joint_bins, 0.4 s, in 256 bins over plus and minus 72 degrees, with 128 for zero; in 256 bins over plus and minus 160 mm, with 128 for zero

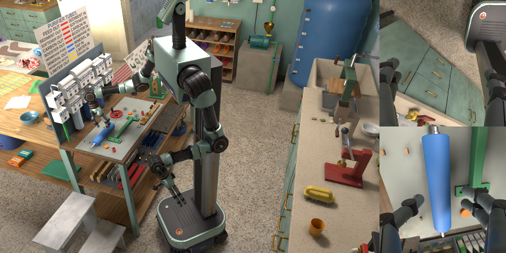R joints 13 25 75 30 -97 -141, 446 -395 94, -12 12 -99, -69 70 17, 58, tips 0 -38 146, 12 37 147, -12 37 147. L joints -20 9 110 -1 -111 90, 219 312 78, -36 17 -92, -5 -99 -16, 126, tips 0 75 145, 12 -74 147, -12 -74 147. Torso joints 934. Base. Camera 567 1232 1293, -33 -71 -62, -91 42 -1

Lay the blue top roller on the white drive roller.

127 129 128 129 128 128 117 128 128 128 128 128 128 128 128 128 127 127 129 127 128 128 255 128 128 128 128 128 128 128 128 128 128 128 128 128
